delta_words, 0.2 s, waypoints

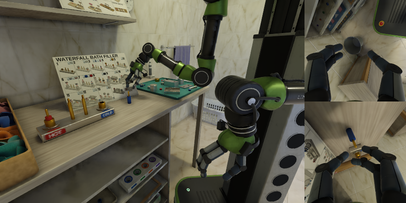R -130 210 812, -28 70 -66, 73 -29 -62, 17, tips 0 -24 145, 12 24 147, -12 -3 132. L 169 341 310, -38 93 -1, 93 38 4, 60, tips 0 39 145, 12 -38 146, -12 -38 146. Base. Camera 314, -1 36 93, 100 2 0

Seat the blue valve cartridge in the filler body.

R left 6 up 2 near 13 tipaway 18 ccw 5 tipright 8 open 12t500500500i500500500m500525514 L right 0 open 1t500500500i500499500m500499500
